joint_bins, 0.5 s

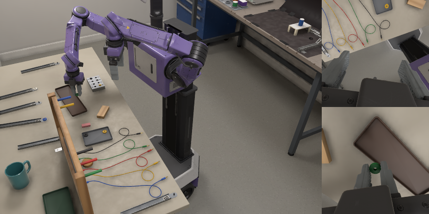R joints 125 50 53 117 -49 -86 34, 449 -196 100, 1 1 -100, 75 -67 0, 21. L joints 159 38 60 95 10 -132 53, 393 177 417, 0 0 -100, -70 -71 0, 94. Torso joints 679. Base. Camera 962 1199 1169, -47 -61 -64, -79 62 0

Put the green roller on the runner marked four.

163 218 98 136 119 75 140 35 128 128 128 128 128 128 128 255 128 128 128 128
